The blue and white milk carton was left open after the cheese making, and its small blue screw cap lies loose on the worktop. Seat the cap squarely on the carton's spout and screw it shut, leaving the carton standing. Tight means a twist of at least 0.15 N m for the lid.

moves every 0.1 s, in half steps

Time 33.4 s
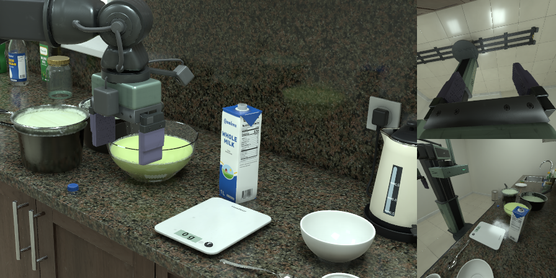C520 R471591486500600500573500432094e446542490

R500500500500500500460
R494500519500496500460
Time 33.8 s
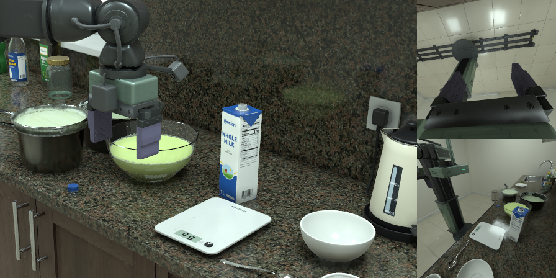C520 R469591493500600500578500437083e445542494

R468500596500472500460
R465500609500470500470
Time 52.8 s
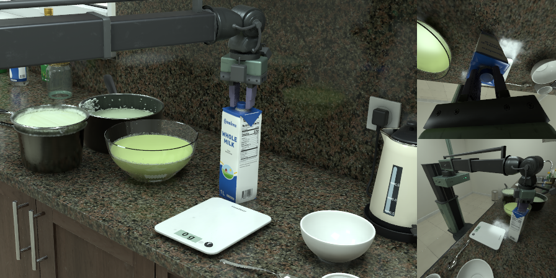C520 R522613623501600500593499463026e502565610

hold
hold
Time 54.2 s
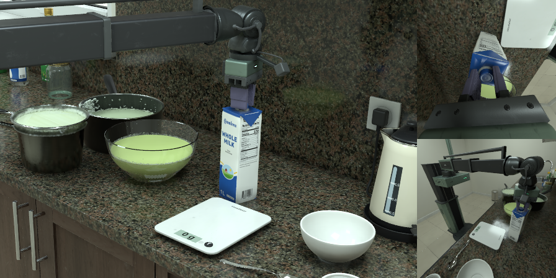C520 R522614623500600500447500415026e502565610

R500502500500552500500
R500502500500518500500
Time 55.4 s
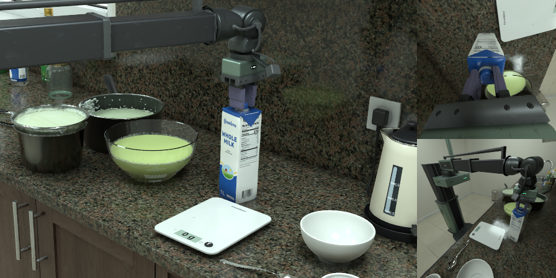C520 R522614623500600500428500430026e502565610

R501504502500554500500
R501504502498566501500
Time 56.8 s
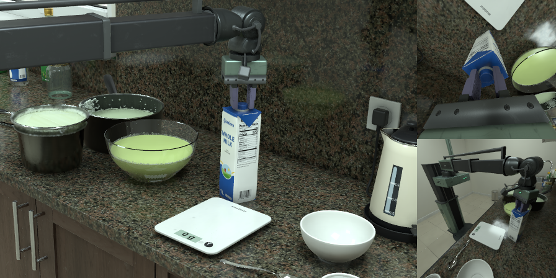C520 R522614623500600500401500487026e501565610

R502502503
R502502503501502502530
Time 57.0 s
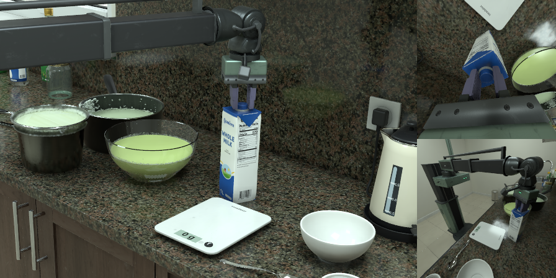C520 R522614623500600500401500487026e502565610

hold
R501502502500502500500
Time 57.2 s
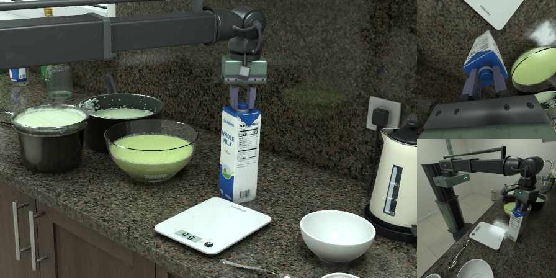C520 R522614623500600500401500488026e502565609

hold
hold
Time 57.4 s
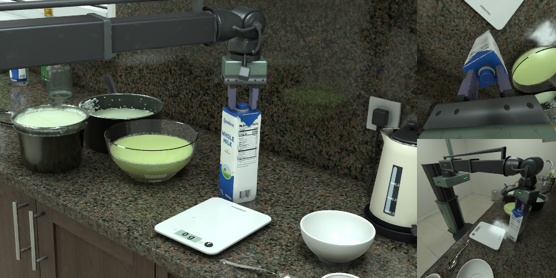C520 R522614623500600500401500488044e501565609

R501500502
hold
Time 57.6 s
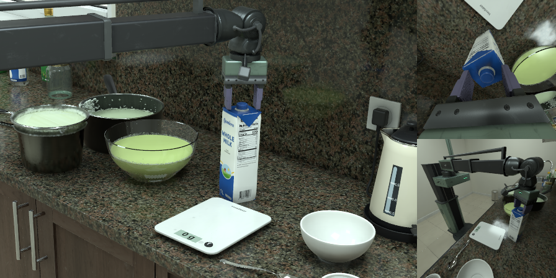C520 R522614623500600500401500488056e501565609

hold
hold
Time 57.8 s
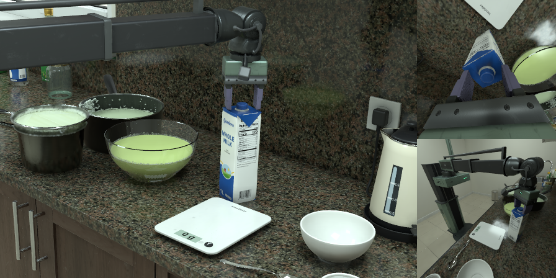C520 R522614623500600500401500488056e502565610

hold
hold
R500492500e500492500
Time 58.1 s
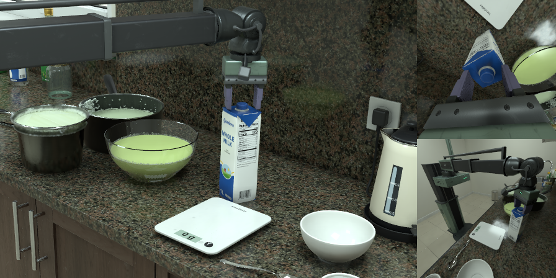C520 R523614623500600500401500488056e502565609

R500476500e500476500
R500460500e500464500
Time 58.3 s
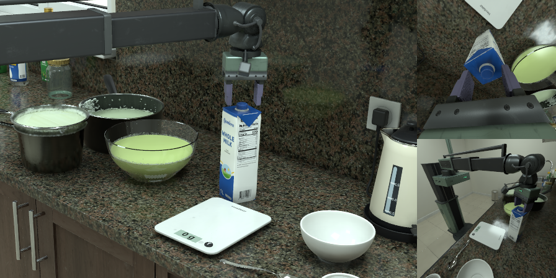C520 R523611623500600500401500488056e502563609

R500454500e500456500
R500458500e500458500
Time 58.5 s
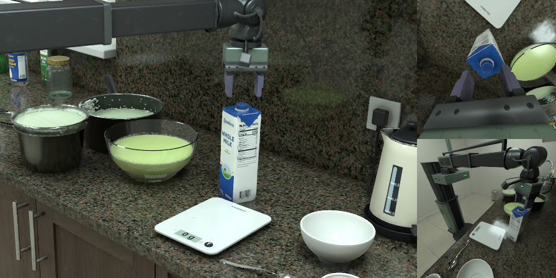C520 R523606623500600500401500488056e502558610

R500470500e500470500
hold
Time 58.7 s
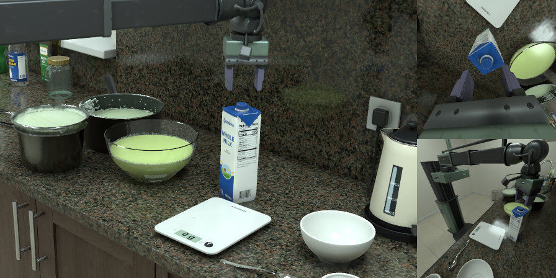C520 R522603623500600500401500488056e502554610

hold
R494502495
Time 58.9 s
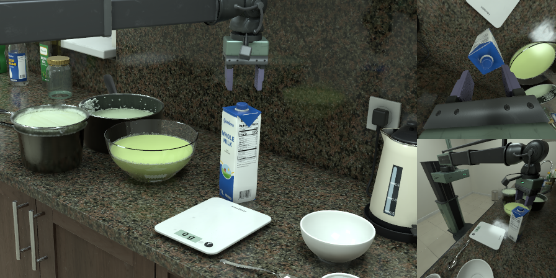C520 R522603623500600500401500488056e502554610

R460500472
R424500449
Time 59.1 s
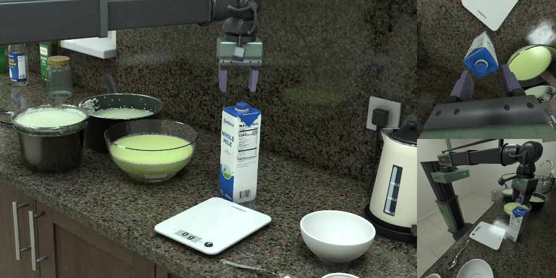C520 R517603619500600500401500488056e498554607

R407498439
R405500440
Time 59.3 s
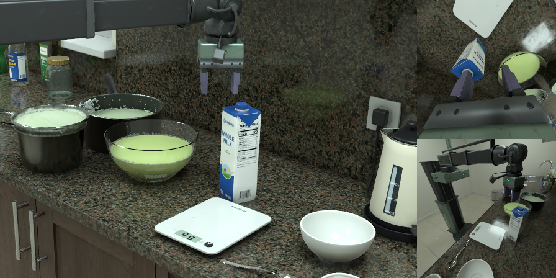C520 R506603612500600500401500488056e487554600

R407500439
R412500442
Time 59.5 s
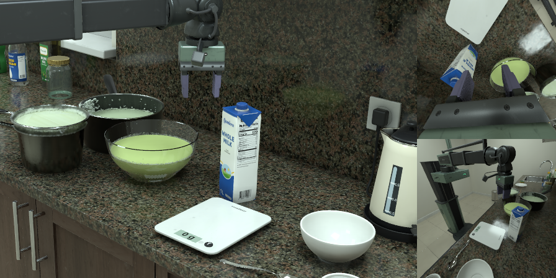C520 R496603605500600500401500488056e477554593

R448500466
R486500490
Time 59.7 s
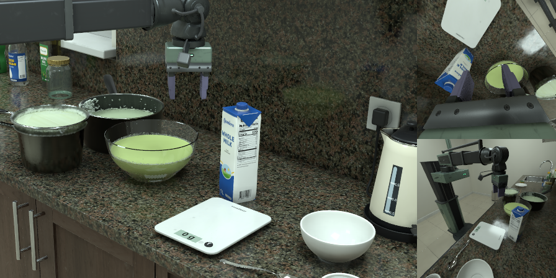C520 R491603602500600500401500488056e470554589

hold
hold
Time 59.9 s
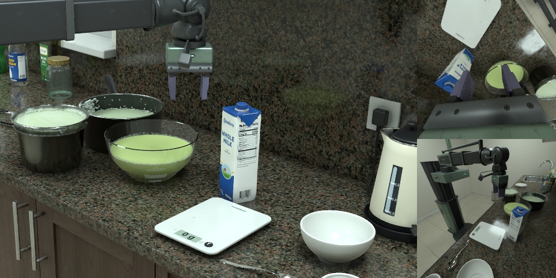C520 R491603603500600500401500488056e470554589

hold
R500500500
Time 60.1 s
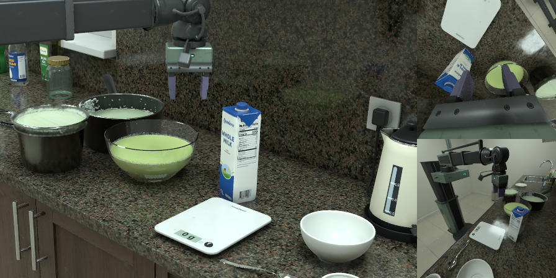C520 R491603603500600500401500488056e470554589

hold
hold
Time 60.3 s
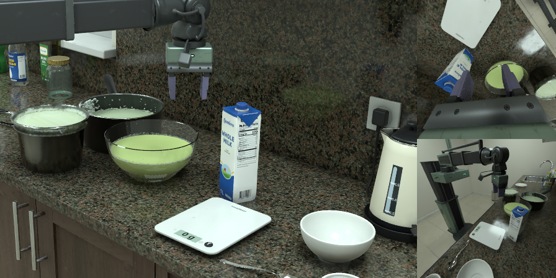C520 R491603603500600500401500488056e470554589

hold
hold
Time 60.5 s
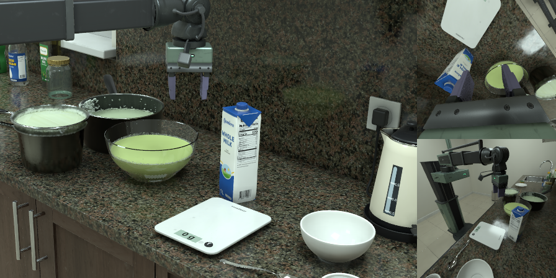C520 R491603603500600500401500488056e470554589

hold
hold
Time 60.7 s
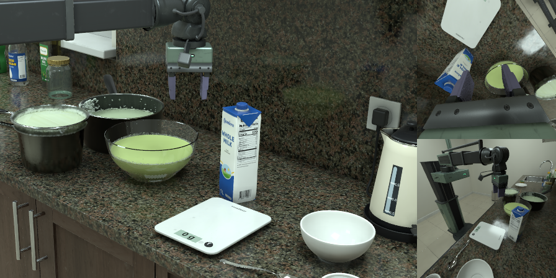C520 R491603603500600500401500488056e470554589

hold
hold
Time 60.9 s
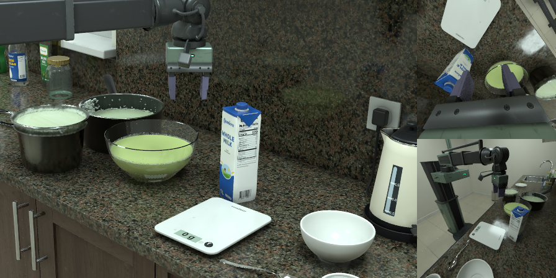C520 R491603603500600500401500488056e470554589

done
